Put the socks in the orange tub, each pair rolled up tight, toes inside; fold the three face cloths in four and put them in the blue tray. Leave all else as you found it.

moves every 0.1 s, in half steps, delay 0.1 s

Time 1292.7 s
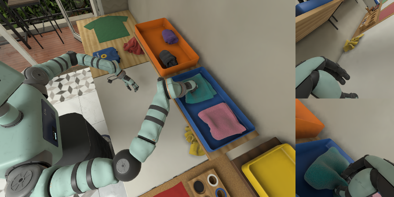C559 R555639345528594520587467537009t513529604i518551605m503550605e488619262 L481699387521596483410526535029t512481604i518440606m503440605e381663424

R495498494t499494501i500505501m500505501
R493496495t500492500i500508500m500509501
R493494495499500501500t500498500i500504499m500505500
R493494495t500496500i499508499m500509500
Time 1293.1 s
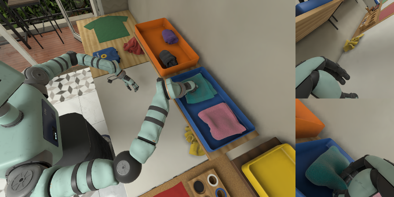C559 R554639345527594519587467537025t512521605i518558606m504558605e489619261 L481699387521596483410526535029t512481604i518440606m503440605e381663424

R493496495t500499500i500502500m500505500
R493496495t500495500i500503500m500505500
R493492495500498503500t500497500m500501500
R496484496498500504500t500495500i500502500
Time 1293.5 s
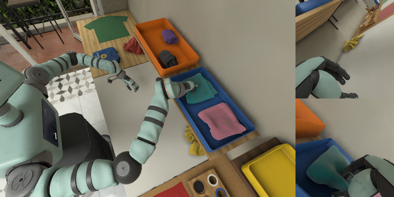C559 R553638344527595519587468538033t512518605i518563605m503565605e489618261 L481699387521596483410526535029t512481604i518440606m503440605e381663424

R497476497498500504500
R497474497497500506500t501497500i500502500m500501500
R496470496498500504500i500502500
R493464495
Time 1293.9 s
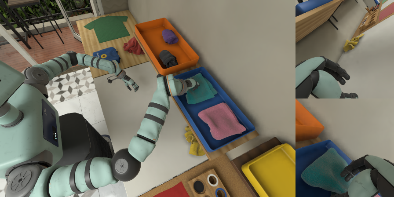C559 R553634344523596517588472538038t513514605i518565605m503565605e488616263 L481699387521596483410526535029t512481604i518440606m503440605e381663424

R492456494503500497500t500499500m500501500
R489450494503500494500
R489454494502500493500
R493472495
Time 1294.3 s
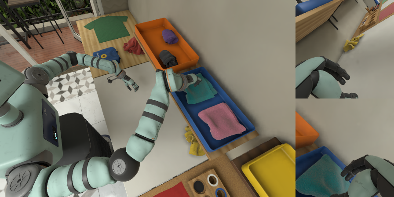C559 R551625344525595519587469538040t513513605i518566605m503566605e487612262 L481699387521596483410526535029t512481604i518440606m503440605e381663424

R496488496501500499500
hold
hold
hold
hold
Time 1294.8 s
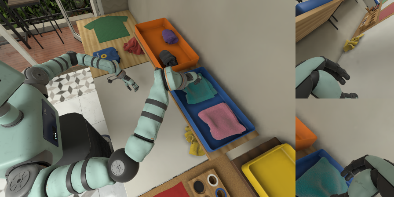C559 R551623343526595519587468538040t513513605i518566605m503566605e487611262 L481699387521596483410526535029t512481604i518440606m503440605e381663424

hold
R496498496
hold
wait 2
R501504499497500506500t500501500
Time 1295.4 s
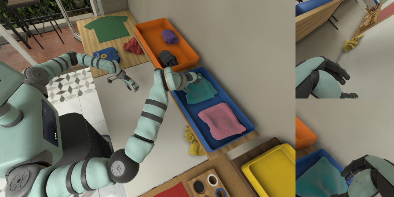C559 R551623343526595519587468538040t513513605i518566605m503566605e487611261 L481699387521596483410526535029t512481604i518440606m503440605e381663424

R504512499495500513500t500507499i500496500m500498500
R506518497495500515500t500503500i500498500
R506518497497500514500t500505500i500493500m500492500
R506516497497500514500t500504500i500495500m500495500
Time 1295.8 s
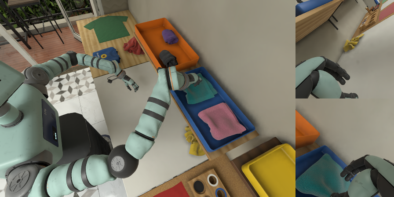C559 R552626343519597516589476539034t513517604i518563605m503565605e486611265 L481699387521596483410526535029t512481604i518440606m503440605e381663424

R506516497495500515500m500495500
R501516499t500504500i500495500m500495500
R499516499498500504500t500504500m500495500
R499514496i500496500
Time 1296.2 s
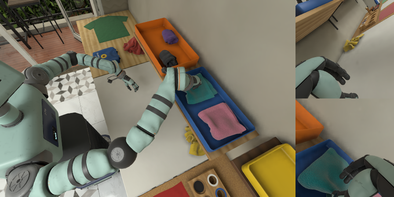C559 R553630344509599514591486539025t513521604i518558605m503558605e485612270 L481699387521596483410526535029t512481604i518440606m503440605e381663424

R499514496499500501500t500504499i500497499m500498499
R499514496499500501500t500501500i500499500m500499500
R499514496500500503500t500504499i500498499m500498499
R499514496500500503500t500509498i500494499m500496499
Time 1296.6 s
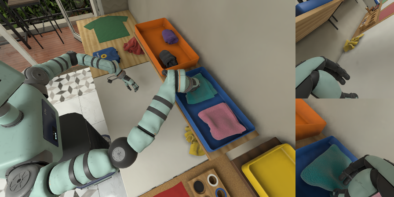C559 R553634343508599513591488539017t513525604i518554605m503554605e486614271 L481699387521596483410526535029t512481604i518440606m503440605e381663424

R497514497t500501500i500499500m500499500
R497514497499500501500t500506499i500497500m500498500
R499514496498500504500t501510497i500494498m500496499
Rt500507498i500496499m500497499
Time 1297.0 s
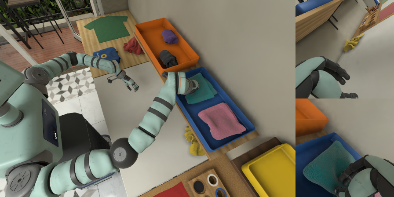C559 R554637343506599512591490540010t513529603i518551604m503552605e486615271 L481699387521596483410526535029t512481604i518440606m503440605e381663424

Rt500502500i500498500m500498500
Rt499497501i500501501
Rt499496502i500502501
hold
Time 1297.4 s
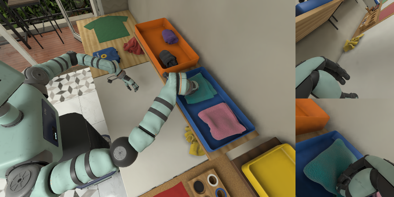C559 R554639343505599512591491540002t513534602i518547604m503550604e486616272 L481699387521596483410526535029t512481604i518440606m503440605e381663424

Rt500497501
hold
R497494497501500499500m500500501
R496482496502500496500t500496501i500503501m500502501
R495472494502500493500t500494501i500506501m500505501
R495468494503500494500t500493501i500507501m500506500e499482496
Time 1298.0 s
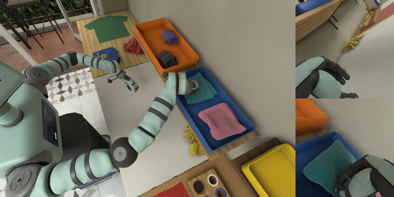C559 R554637343506599512591490540006t513530604i518549605m503550605e486615271 L481699387521596483410526535029t512481604i518440606m503440605e381663424

R493464490505500493500i500505500m500504500
R489460483505500487500t500494500i500505500m500505500
R486460475503502486500t500496500i500503500m500503500
R484458471503502486500t500494500i500505500m500505500
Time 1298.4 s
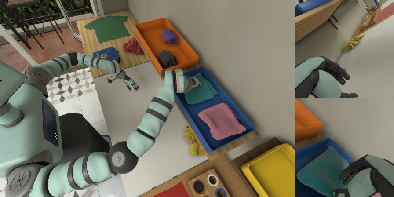C559 R553630342513598515590482539020t513523605i518556605m503556605e487612266 L481699387521596483410526535029t512481604i518440606m503440605e381663425

R488464475505500487500t500496500
R494480487
hold
hold
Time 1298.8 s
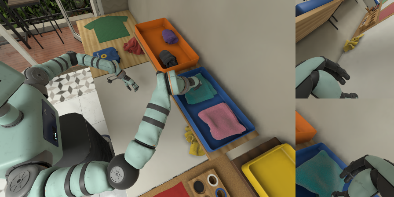C559 R551623338521596517589474538029t513518604i518560605m503560605e487610258 L481698387521596483410526535029t512481604i518440606m503440605e381663424

hold
hold
R486494467500490497500t500499500m500501500
R477490437499480496500i500501500
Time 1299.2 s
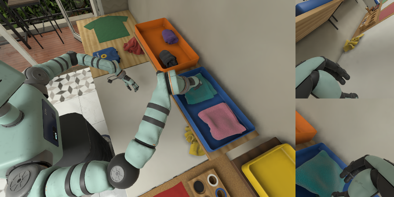C559 R551623338521596517589474538030t513518604i518561605m503561605e487610258 L481699387521596483410526535029t512481604i518440606m503440605e381663425

R474488424500478497500m500501500
R474488424500478497500t500498500i500502500m500501500
R474490427500476497500m500501500
R474492429500476497500t500498500m500502500
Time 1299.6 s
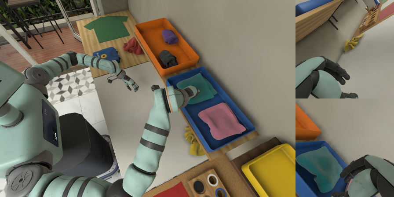C559 R546622324521596520581471551032t513517604i518562605m503562605e488612239 L481698387521596483410526535029t512481604i518440606m503440605e381663425

R475500428499478499500i500501500m500501500
R478508425497478497500i500501500m500501500
R479512427497478497500t500499500m500501500
R479512427497478497500t500498500i500501500
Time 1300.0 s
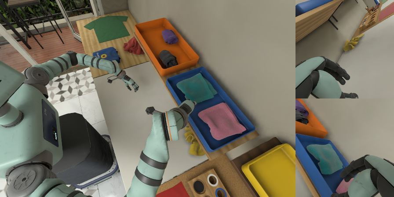C559 R541622309521595523570470564035t512516604i518563605m503563605e484615222 L481699387521596483410526535029t512481604i518440606m503440605e381663424

R479512427497478497500i500501500m500501500
R481510431499480499500t500499500
R488504457499486499500
hold
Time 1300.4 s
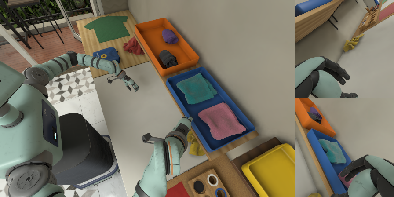C559 R537625293519595524559469575037t512514604i518564605m503564605e477617208 L481699387521596483410526535029t512481604i518440606m503440605e381663424

R497498500
hold
hold
hold
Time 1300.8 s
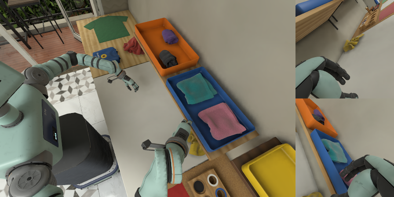C559 R537626292519595524556469576038t512514604i518564605m503564605e477618206 L481699387521596483410526535029t512481604i518440606m503440605e381663424

R509494527500506503500t500502500i500499500m500499500
R521492556498510507500t501508499i500495499m500497499
R528490569500510508500t500505500i500495500m500495500
R528490572500512508500t500505500i500497500m500498500
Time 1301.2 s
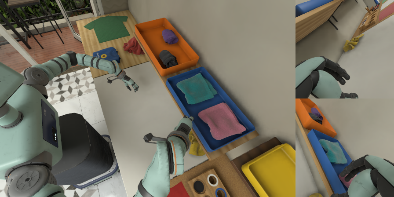C559 R539625297517596523560471575034t513516604i518563605m503563605e480617213 L481698386521596483410526535029t512481604i518440606m503440605e381663424

R527490568498512507500t500500501m500499500
R524490565500512506500m500499500
R523496558498510504500t500506499i500496500m500497500
R522504551498508504500t500503500i500499500m500498500
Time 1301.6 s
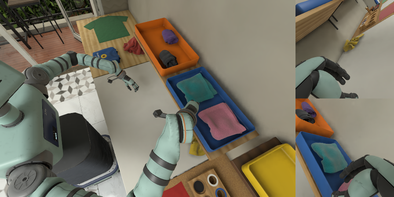C559 R545624313513597521568476570028t513519605i518560605m503561605e487615230 L481699387521596483410526535029t512481604i518440606m503440605e381663425

R522508548497508506500
R525510548497508506500t500506498i500497499m500498499
R523508549498508504500t500501500i500498500m500498500
R522510548498508504500t500501500i500499500m500499500
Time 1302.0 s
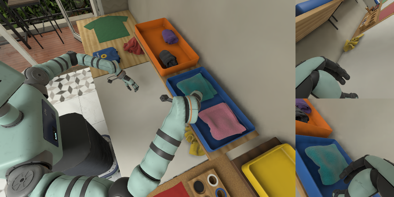C559 R551626324509598518573481566022t513523604i518558605m503558605e489614245 L481699387521596483410526535029t512481604i518440606m503440605e381663424

R521508546497508506500t501506499i500497500m500498500
R519510542497508506500t500500501i500497500m500496500
R511514527498506504500t500505499m500498500
R502518509t499497501i500500501
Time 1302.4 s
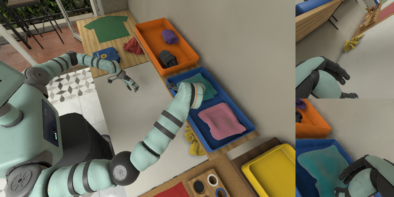C559 R556629334505599516577487562015t513528604i518554605m503556605e487613262 L481699387521596483410526535029t512481604i518440606m503440605e381663425

R499520499499500501500i500500501m500499500
R502520496
R500520497499500501500i500499500
R499520499497500503500
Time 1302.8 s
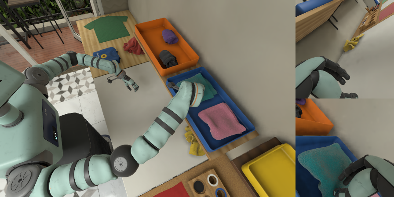C559 R557634336503599514578488562016t512526605i518554606m503554605e487615265 L481699387521596483410526535029t512481604i518440606m503440605e381663425

R499520501
R497520500499500501500
R497512497
R497502497
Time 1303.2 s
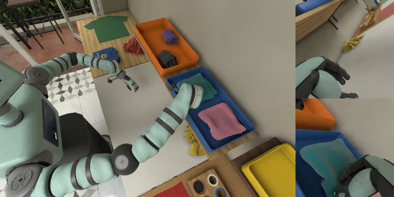C559 R557639336502599513578491562016t512525605i518554606m503554605e487617266 L481699387521596483410526535029t512481604i518440606m503440605e381663425

hold
hold
R500500492t501500500
R503500486i500500499
R505498482m500500501
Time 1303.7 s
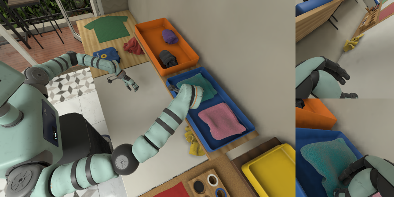C559 R558639336502599513578491562016t512525605i518554606m503554605e487617266 L481699387521596483410526535029t512481604i518440606m503440605e381663424

R505498482
R505500482
R507500480
R507498480
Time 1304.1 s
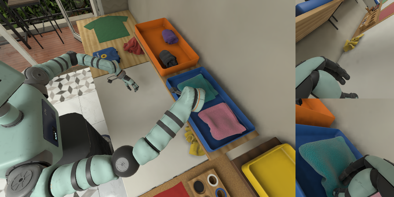C559 R559639333502599513578491562016t513525605i518554605m503553606e488617265 L481699387521596483410526535029t512481604i518440606m503440605e381663424

R505498482
R505500482i500500501
R505500482m500501500
hold
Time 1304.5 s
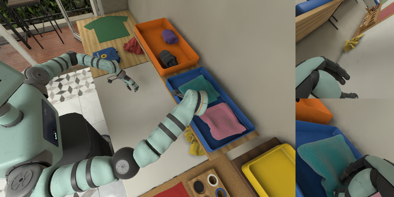C559 R561639330502599513578491562016t513525605i518554605m503553606e488617264 L481699387521596483410526535029t512481604i518440606m503440605e381663424

R499500493m500501499
hold
Ri500499500
R497498497t500498500i499501500m500502500
R494486497497494500500i499502500
